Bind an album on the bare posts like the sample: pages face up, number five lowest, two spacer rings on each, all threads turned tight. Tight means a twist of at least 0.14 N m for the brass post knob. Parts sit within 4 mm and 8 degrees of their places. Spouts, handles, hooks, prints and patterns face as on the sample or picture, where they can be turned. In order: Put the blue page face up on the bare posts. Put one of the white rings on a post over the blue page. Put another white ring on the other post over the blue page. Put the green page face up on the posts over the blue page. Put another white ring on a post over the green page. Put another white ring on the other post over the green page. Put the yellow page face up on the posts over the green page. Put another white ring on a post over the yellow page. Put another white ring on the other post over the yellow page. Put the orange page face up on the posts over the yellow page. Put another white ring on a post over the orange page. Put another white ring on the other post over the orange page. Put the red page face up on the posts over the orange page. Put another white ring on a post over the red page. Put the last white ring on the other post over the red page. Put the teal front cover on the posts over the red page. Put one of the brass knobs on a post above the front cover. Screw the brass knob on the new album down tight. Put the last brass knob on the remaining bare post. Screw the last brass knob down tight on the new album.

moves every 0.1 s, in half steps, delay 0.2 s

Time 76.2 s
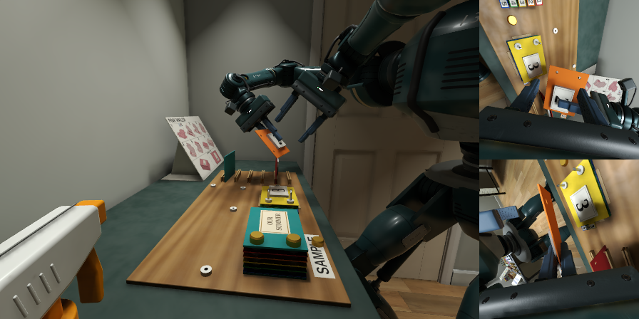C512 R529521403563569466438572531008e544465474 L531513387447579530431439540067e548467296

R504498484496504494500
R502500494498502498500
R500500500
hold
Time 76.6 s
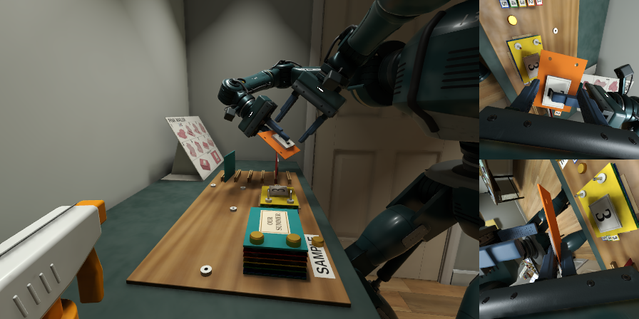C512 R531520397568562461446578530008e542467472 L531514387447579530431439540067e548467296

hold
L496508502
L490518506
L482530511
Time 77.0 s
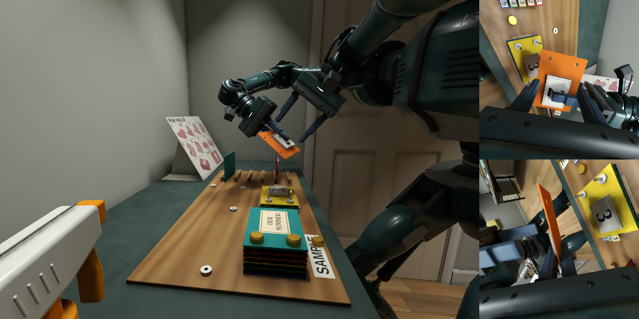C512 R531520397568562460446579530008e542467472 L530514387447579530431439540067e548467296

L478534513502500500500
L482528511
L490518508
hold
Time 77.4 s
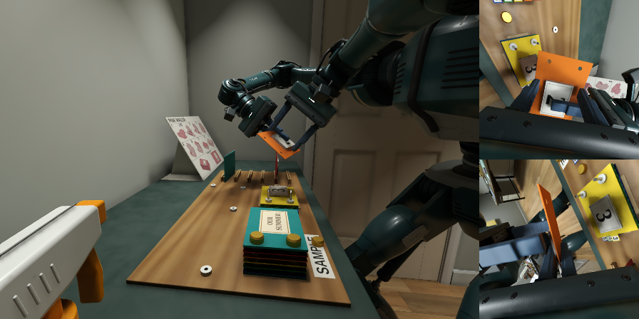C512 R531520397568562460446579530008e542467472 L526520389447579531431439539067e547471298

L498502500
L500500500500500500479
hold
L500500500
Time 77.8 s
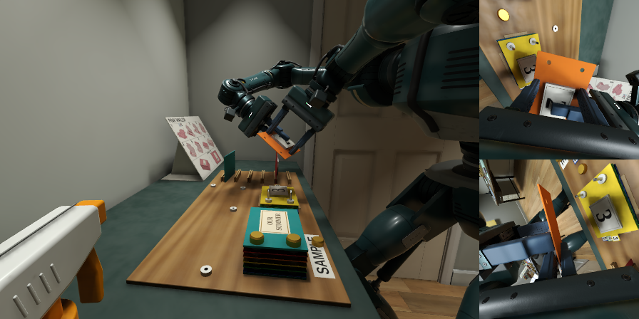C512 R531520397568562460446579530008e542467472 L526521390447579531432439539066e547472298

hold
hold
hold
L500500498500500500495
